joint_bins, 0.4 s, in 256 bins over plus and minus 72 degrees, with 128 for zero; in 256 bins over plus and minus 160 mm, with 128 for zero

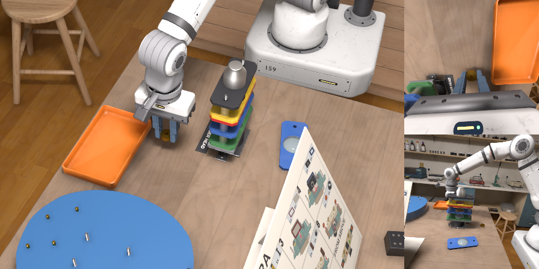R joints 18 31 90 -1 60 -16, 574 -173 49, 0 0 -100, -3 -100 0, 23. Torso joints 400. Camera 1325 142 1011, -61 -19 -76, -32 95 2

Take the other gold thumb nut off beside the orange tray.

128 131 131 128 121 128 0 128
